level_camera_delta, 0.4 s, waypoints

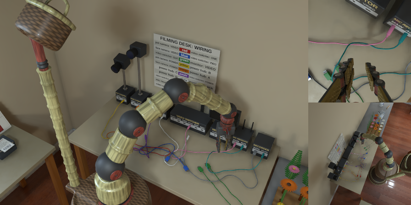R 371 1298 1201, 1 100 0, 100 -1 0, 29. Base. Camera 2271, -1 63 78, 100 1 0

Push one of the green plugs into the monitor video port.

R436492453499449501503 B500500500
